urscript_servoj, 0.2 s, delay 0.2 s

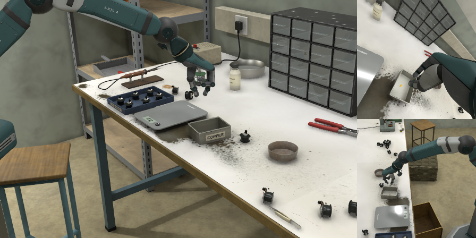R joints 63 40 77 28 0, 385 -604 145, -1 3 -100, 45 -89 -3, 4, tips 15 33 124, 16 60 125, 6 44 74. Torso joints 524. Camera -961 -830 656, 89 20 -40, 20 -98 -5
servoj([1.0996, 0.6922, 1.3516, 0.4805, -0.0002])
rq_move(244)
set_thumb([0.015, 0.033, 0.124])
set_index([0.016, 0.060, 0.125])
set_middle([0.006, 0.044, 0.074])
set_torso([0.524])

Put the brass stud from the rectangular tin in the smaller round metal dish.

servoj([1.1192, 0.7697, 1.2418, 0.5017, 0.0013])
rq_move(240)
set_thumb([0.016, 0.032, 0.124])
set_index([0.015, 0.062, 0.125])
